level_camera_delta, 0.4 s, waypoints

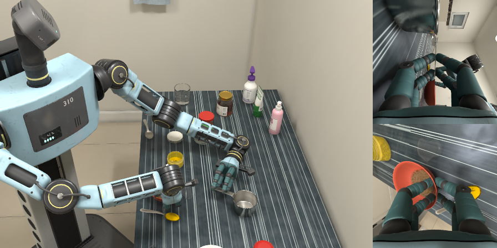R -49 1045 900, -6 90 44, 30 44 -85, 0, tips 18 -8 130, 19 6 130, -19 8 131, -19 -7 130. L 122 1031 934, -40 6 -91, -3 -100 -6, 0, tips 19 8 130, 19 -5 130, -19 -6 131, -19 7 131. Camera 1080, 1 63 78, 100 -1 0

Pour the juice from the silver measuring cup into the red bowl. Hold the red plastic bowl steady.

R500488495500500500527t500482500i500520499m500518499r500482500 L500498501512500495520t500514500i500485501m500485501r500514500
